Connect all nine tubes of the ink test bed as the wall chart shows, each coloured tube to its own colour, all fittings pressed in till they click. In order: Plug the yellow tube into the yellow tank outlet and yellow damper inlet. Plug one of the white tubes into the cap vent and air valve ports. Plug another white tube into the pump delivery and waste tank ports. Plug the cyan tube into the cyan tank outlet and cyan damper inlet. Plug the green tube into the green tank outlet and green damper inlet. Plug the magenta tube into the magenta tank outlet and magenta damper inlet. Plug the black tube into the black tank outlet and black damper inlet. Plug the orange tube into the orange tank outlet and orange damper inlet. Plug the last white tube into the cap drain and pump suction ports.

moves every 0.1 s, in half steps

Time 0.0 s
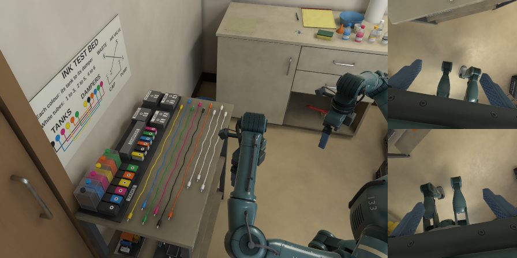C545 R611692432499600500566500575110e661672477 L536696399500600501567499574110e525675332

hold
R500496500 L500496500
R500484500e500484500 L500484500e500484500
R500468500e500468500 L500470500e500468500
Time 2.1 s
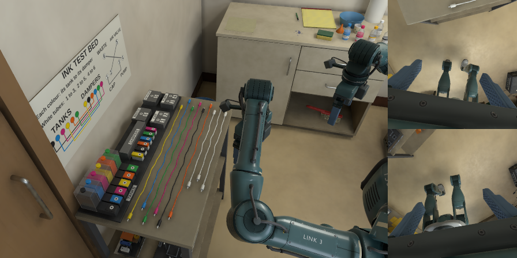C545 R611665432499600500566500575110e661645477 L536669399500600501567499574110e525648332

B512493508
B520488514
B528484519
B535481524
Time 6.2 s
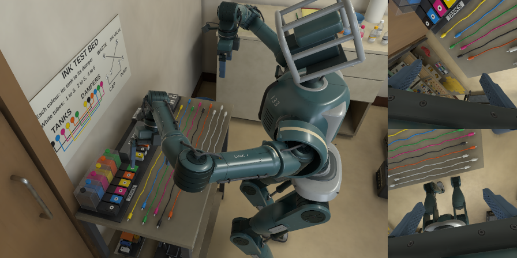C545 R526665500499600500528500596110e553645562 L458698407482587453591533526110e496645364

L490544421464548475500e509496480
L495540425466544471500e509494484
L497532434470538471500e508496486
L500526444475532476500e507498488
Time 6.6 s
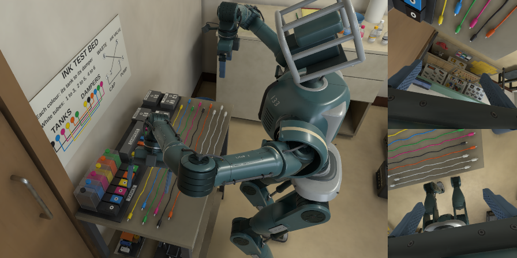C545 R526665500499600500528500596110e553645562 L456707391481576438598515487110e498644360

L501520454480526479500e506498490
L503514467486518485500e505500491
L503508479492510491500e503500495
L501504491496504495500
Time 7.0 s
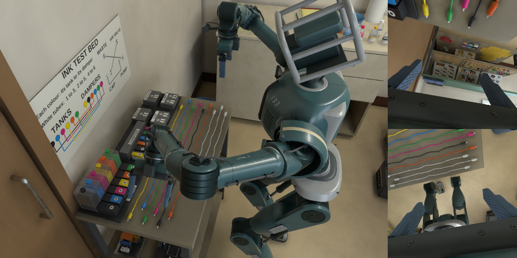C545 R526665500499600500528500596110e553645562 L457711383480571432596501472110e499644358

hold
hold
L500500500
hold
R504502498498500499500
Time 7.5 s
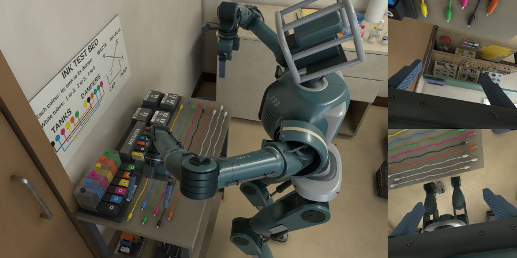C545 R526665500499600500528500596110e553645562 L457711383480571432596500471110e499644358

R507504492496498495500
R510504490493496492500
R515506486492496491500e503498502
R520506481489496487500e505496503
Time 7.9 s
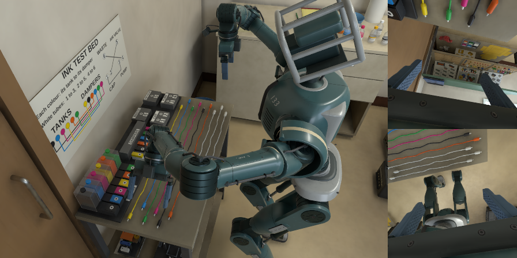C545 R529667498506600494525504597110e553646562 L456711383480571432596500471110e499644358

R524506479488496484500e503500502
R527506474485494482500e502502501
R533504471481494477500e504504505
R538502466477494475500e504504505
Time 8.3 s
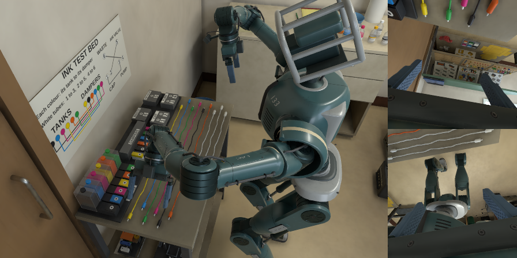C545 R536668492521596482522513597110e554646563 L457711383480571432596500471110e499644358

R542498464477496473500e504504505
R545492461474496469500e504506505
R546484460472498468500e506506506
R547478458470500464500e508506507
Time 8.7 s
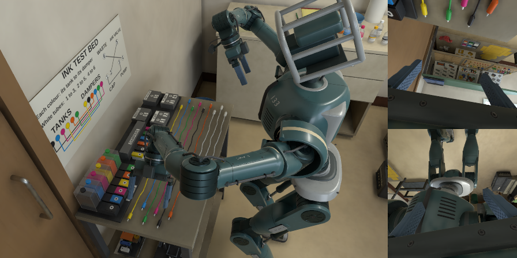C545 R546665483543583465525526593110e555647564 L457711383480571432596500471110e499644358

R548470456466502462500e509506508
R547460455466504459500e509506508
R541450457465506457500e508506507
R532442456462510453500e508508507
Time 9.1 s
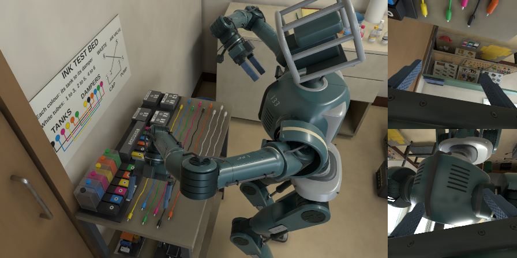C545 R555656473563554444539540583110e557648565 L457711383480571432596500471110e499644358

R521434459463514448500e511506509
R509428464465518448500e513508510
R497422466466522446500e513508510
R479420469467526442500e513508510
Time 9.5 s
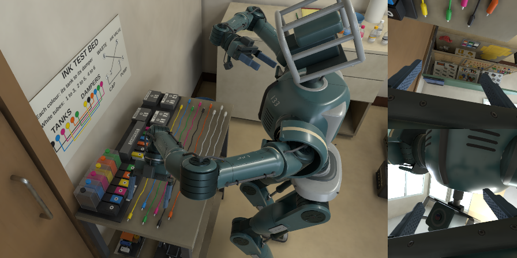C545 R556639465567509426566539564110e559649567 L457711383480571432596500471110e499644358

R458422476469530438500e515510511
R438430483472532436500e515512511
R419442488476536433500e516512512
R405458493481538429500e518512513
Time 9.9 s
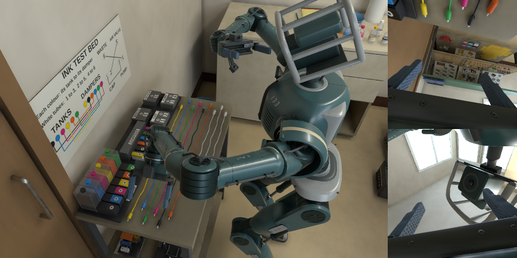C545 R541625461539466414592509538110e562651569 L457711383480571432596500471110e499644358

R387476500486538425500e515510511
R369502503493540420500e510510506
R359534504502540413500e510506506
R356568505508538406500e505504503
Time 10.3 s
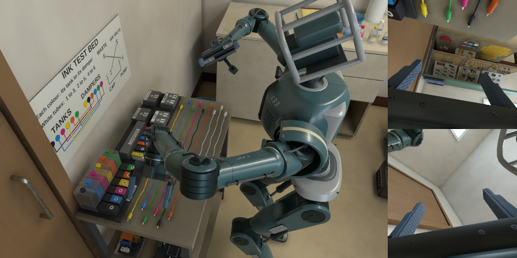C545 R512628462486455412587451511110e565653571 L457711383480571432596500471110e499644358

R369596503517532403500e499506502
R389614501522526406500e490506497
R408620503523524412500
R429622503525520417500
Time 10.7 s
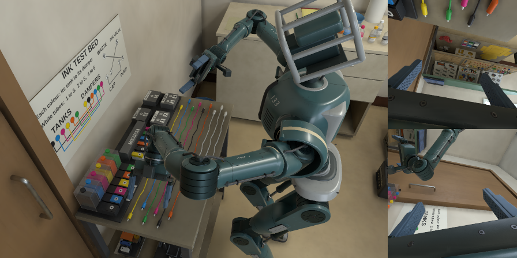C545 R489653462449493414534407487110e563654570 L457711383480571432596500471110e498644358

R447620508524520422500e477496487
R461614515525522424500e476502486
R475612523524522426500e477502487
R489606526523524428500e475498483
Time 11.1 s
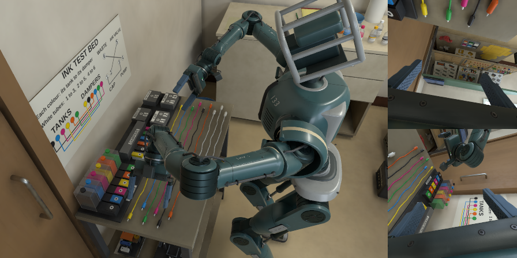C545 R482679466446539426476408470110e557654567 L457711383480571432596500471110e499644358

R501598531526526432500e475496483
R513590533526526434500e475496483
R525582537527526437500e478496485
R533574542528526440500e478496483
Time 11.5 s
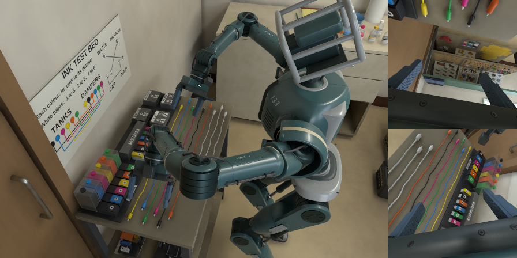C545 R486698474462575446430439465110e552654564 L457711383480571432596500471110e498644358

R540562544529526445500e479498484
R543552546530526448500e479500484
R545546547532526452500e477496480
R544538551535526455500e479494481
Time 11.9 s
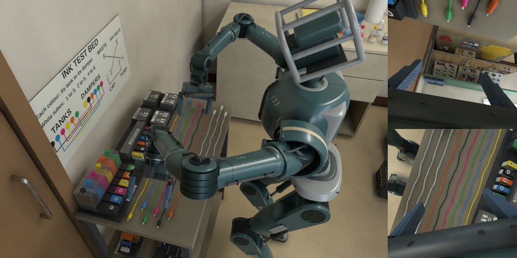C545 R495709484486595471406478472110e548653560 L457711383480571432596500471110e499644358

R542530554537526459500e478494478
R539526557542526464500e476492474
R531520562546524469500e475488472
R523516569551524476500e476482470
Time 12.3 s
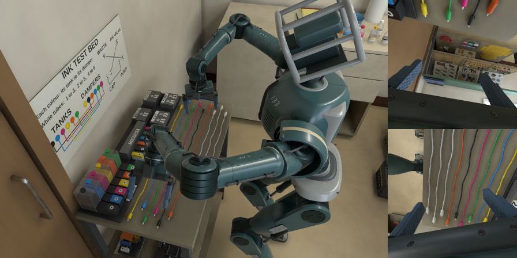C545 R502714495507600499401507487110e543652555 L457711383480571432596500471110e499644358

R513512574556526484500
R503506578559526490500
R495500576555522497500
R490494566549518503500e483478469
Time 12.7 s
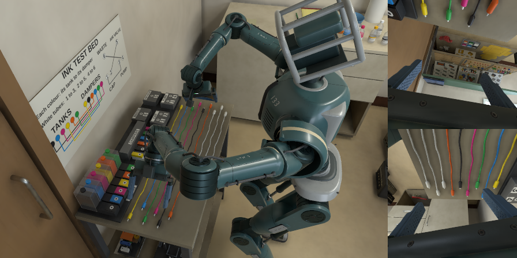C545 R503715513520590540402515515110e538648549 L456711383480571432596500471110e499644358

R488490558544514504500e486476471
R487488550536512505500e489480475
R489488542531508506500e492486482
R492486534526506508500e495488485
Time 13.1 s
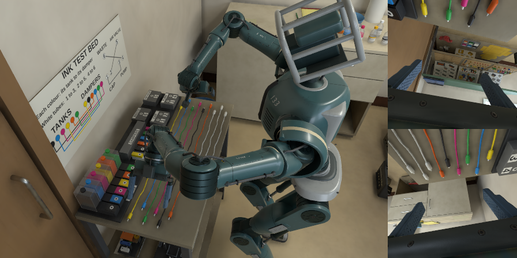C545 R501713524521577560404506526110e536643543 L457711383480571432596500471110e498644358

R492488526519506507500e496488486
R493490519516504505500
R496492514511502502500
R498496508506502501500
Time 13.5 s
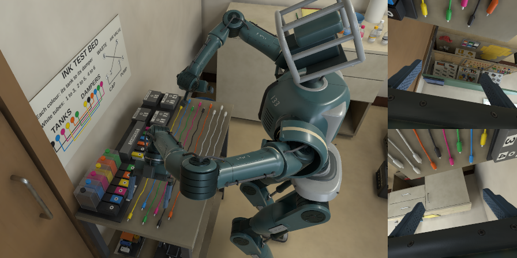C545 R500711528521571567404500529110e535642541 L457711383480571432596500471110e499644358

hold
hold
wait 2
R495504501500500500460 L495504501500500500460
R486508504500500500460 L488510505500500500460
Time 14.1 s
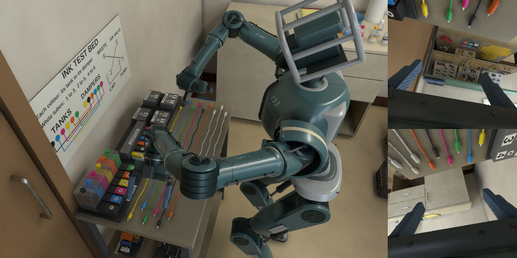C545 R499711528521570568404500529105e535642541 L456711383480571432596500472106e498644358

R475514507500500500460 L474520508500500500460
R464520510500500500460 L462528513500500500460
R453530514500500500460 L452538516500500500460
R443538518500500500460 L443546518500500500460
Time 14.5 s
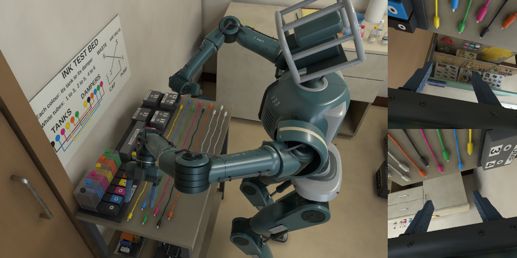C545 R490716531521570568405500530069e532646538 L447718386480571432596500472070e495648364

R442544517500498500460 L441554519500500500460
R447548516500498500461 L445556519502502501460
R458546513 L459552515
R472540509 L471544511
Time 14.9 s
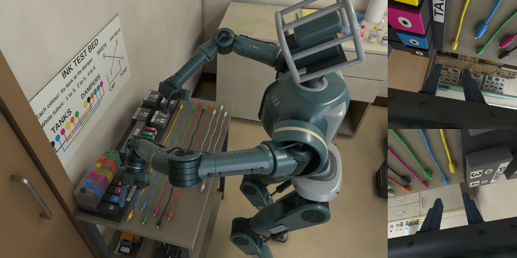C545 R480726534521570568404501530033e527656533 L436730390480571432596499472034e490656374

R486528504e492516486 L483532506499500502500
R495518501499500502500 L494520503e498522503
R498508499 L500510500e499514497
Le500506496
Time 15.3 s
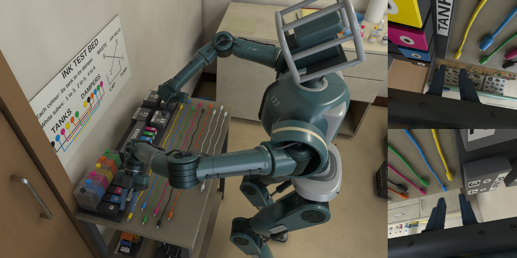C545 R479730534521571567404500530026e525658531 L435734390480570432596500472025e489661376

hold
hold
R496512500500496500492 L503518499500500500492
R493526500500492500500 L506532497500498500500
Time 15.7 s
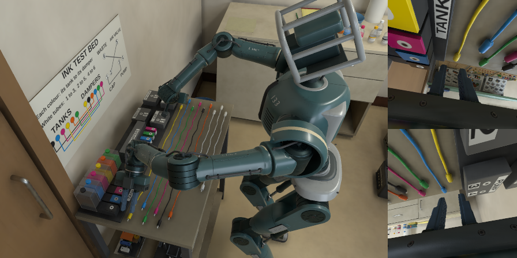C545 R478732534520571568404500528019e525659531 L435736390480571432596500472018e489662376

R496538500 L505524499
R498542499 L503510499
R500538500 L502514501
R500532500 L500524500
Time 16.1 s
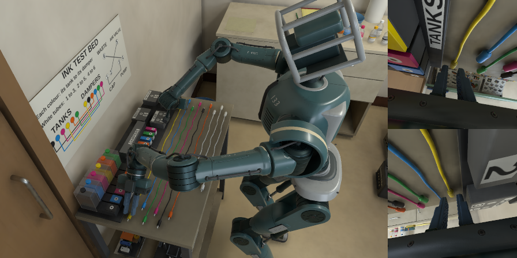C545 R478740534519571568404500526018e524664529 L436740390481570432596500473017e488665377

R500522500 L500522500
R500512500 L500512500
L500506500
R500502500 L500502500
hold
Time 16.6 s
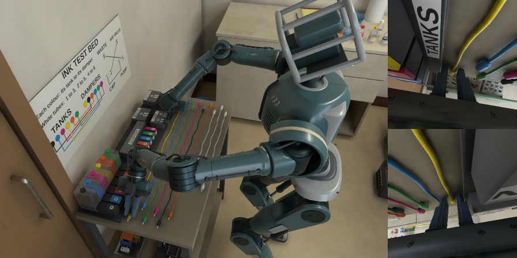C545 R478742534519571568404500526018e524667529 L436743390481570432596500473017e488667377

R500502500500500500483 L500502500500500500483
hold
hold
hold
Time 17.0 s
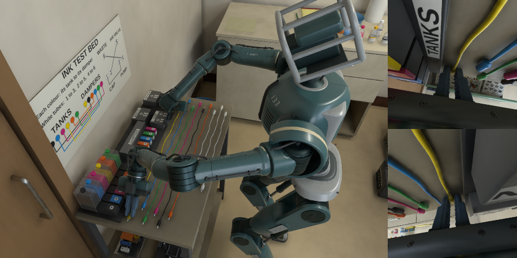C545 R478742534518571568404500526010e524667529 L436743390480570432596500473010e488667378

L500502500501500498500
hold
hold
R498494499 L500496500
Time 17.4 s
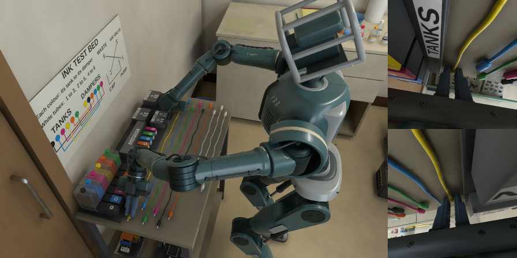C545 R478742534519571568404500526010e524667529 L436743390481571432596500473010e488667378

R498484499497502501500 L500488500503498499500
R497464498489510503500 L497472501510490499500
R493448496483520506500 L496460502518484497500
R489430496479524509500e509456517 L494446503524480495500
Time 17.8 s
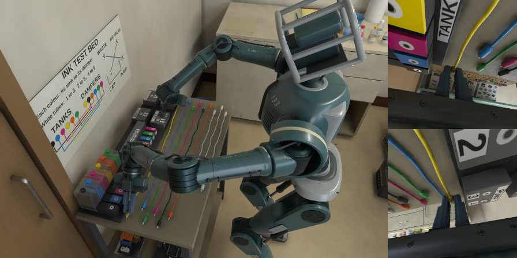C545 R477734533522577559407500536010e525663532 L435736391488577438598500481010e489664375

R485418494476526509500 L492438502525476496500
R480410491475528511500 L491430504527476497500e507464483
R475408490477528512500 L490428506526478499500
R470410487479526513500 L486430508526478499500
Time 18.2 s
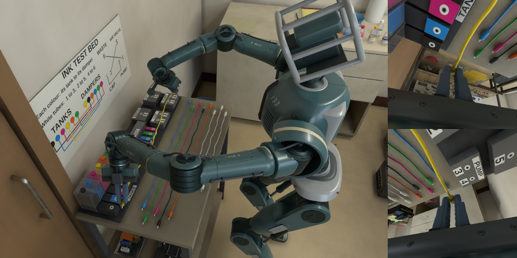C545 R472713531525589539416500554010e528653534 L433720392499589453600500498010e490657371

R465414484478526515500 L484430507526476499500
R459418479479526516500 L483430509527476502500
R457426475481526517500 L480432511526478503500
R463436467483526518500 L476434514525478505500
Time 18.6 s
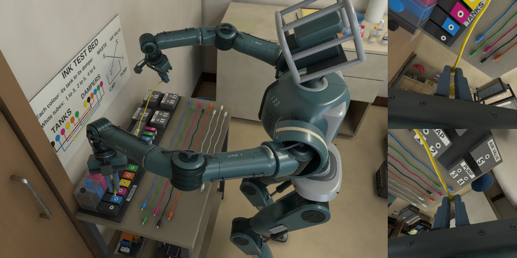C545 R463696526519596520428500570010e527649529 L429705394505596473599500516010e491653370

R471450462482526520500 L472438516525478505500
R471464453482526520500e503480488 L468440519526476508500
R469474445484528521500e501482487 L465446524526476508500
R463486437485528522500 L470456529525478510500
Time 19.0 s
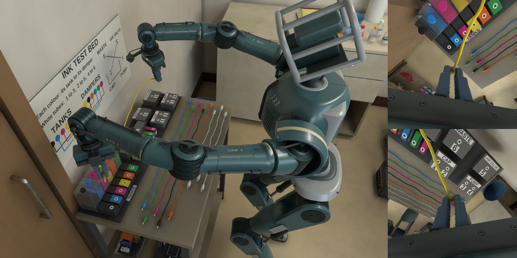C545 R457688515507600504444500583010e526645525 L422692399503600493594499533010e491649376

R457496434486526524500 L476466534524478511500
R452504431488526525500 L477476540524478511500
R450510430488526525500 L476488546524478511500
R446516430488526525500 L468506551524476514500
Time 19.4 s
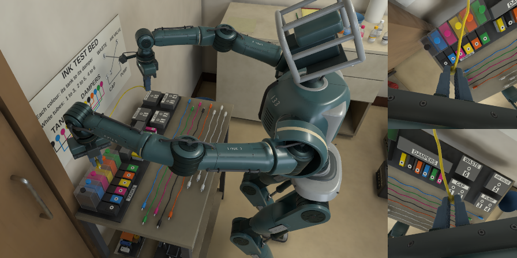C545 R446689500488599496462500593010e525646521 L417688408494599511587500549010e490649378

R446518430489526526500 L463520552523476516500
R445520427492526526500e492506465 L458530552522478515500e497516510
R448522426494526527500 L456536553521478516500
R451524425496526528500 L467544550521478519500
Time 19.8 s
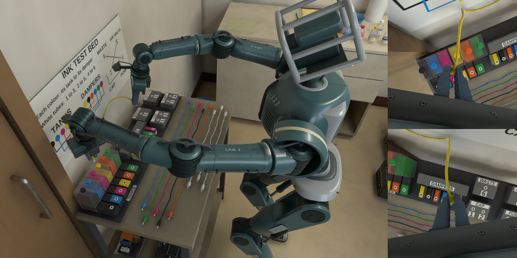C545 R434694484468595494482500598010e522648513 L408695420480595524577500564010e489653380

R456526424496524528500 L485548542521478519500
R464524426497522526500 L514540524518480517500
R471524430498522524500 L537532508516482516500
R478528430500522523500 L554528494515482518500
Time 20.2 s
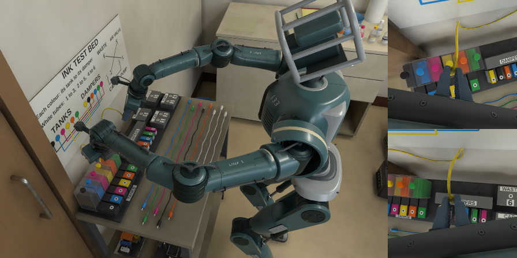C545 R427700468451587500500500600010e521652504 L412703424463587532566501575010e492658365

R486530425501522526500e500508444 L562528485517480519500e546506400
R504530433501518526500e504490470 L559530486518486517500
R530530460503510523500e506472510 L550532490514494515500
R549534482501504519500e506470542 L539536492513498514500
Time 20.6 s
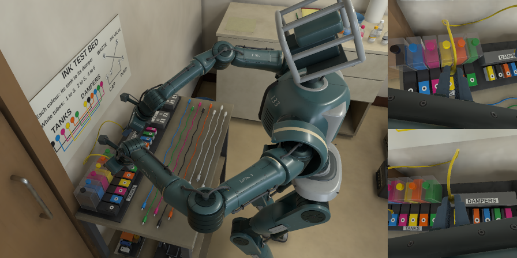C545 R430707456436577508511499599010e521650498 L424710421448577538559500581010e502660346

R551546488499500518500e500490539 L532546493510500515500
R547562486502500517500e496520528 L525556493510500515500
R535568488502500513500e493538517 L517556494508500509500
R516560496e492544509 L509546496
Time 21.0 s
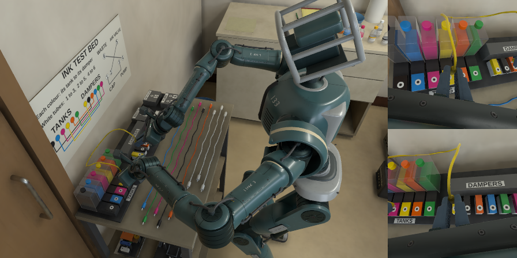C545 R438720454428569508511500599010e521653504 L429721419442569543559500581010e507666340

R505546499e495538504 L504532500
R503528499 L502522501
R501512498 L500512500
R500504500
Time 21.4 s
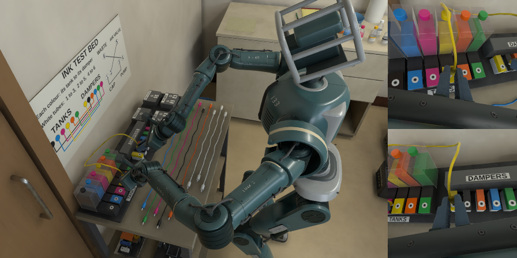C545 R439725454428569508511500599010e520658505 L429725420442569542559500581010e507668340

hold
hold
hold
hold
R502510497 L498506499
